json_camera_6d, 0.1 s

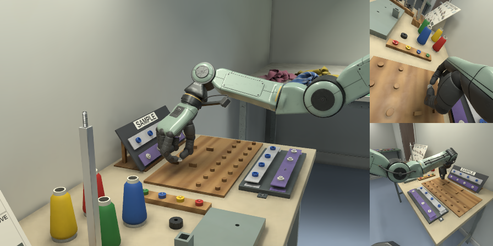R -22 110 1143, 0 96 29, -77 18 -61, 3, tips 22 38 129, 25 68 131, 8 52 83, -13 50 74. Camera 1272, -1 -96 -28
{"arm": {"position": [-0.022, 0.110, 1.143], "rotation": [0.641, 0.222, -0.734, -0.767, 0.184, -0.614], "gripper": 0.003, "thumb": [0.022, 0.038, 0.129], "index": [0.025, 0.068, 0.131], "middle": [0.008, 0.052, 0.083], "ring": [-0.013, 0.050, 0.074]}}

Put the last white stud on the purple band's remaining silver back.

{"arm": {"position": [0.009, 0.108, 1.139], "rotation": [0.628, 0.217, -0.747, -0.778, 0.184, -0.600], "gripper": 0.000, "thumb": [0.022, 0.041, 0.128], "index": [0.025, 0.065, 0.130], "middle": [0.008, 0.052, 0.082], "ring": [-0.013, 0.050, 0.074]}}
